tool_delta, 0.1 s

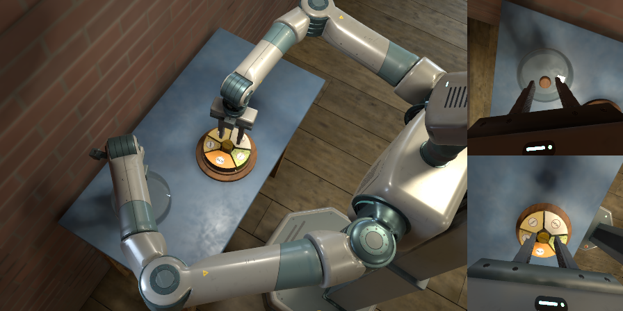R 73 1146 635, 0 100 0, 94 0 -34, 48. L -199 1146 445, 0 100 0, 9 0 100, 54. Camera 1255, 6 89 44, 100 -7 0

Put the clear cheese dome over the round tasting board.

R551518458500500500500 L499500514500500500493
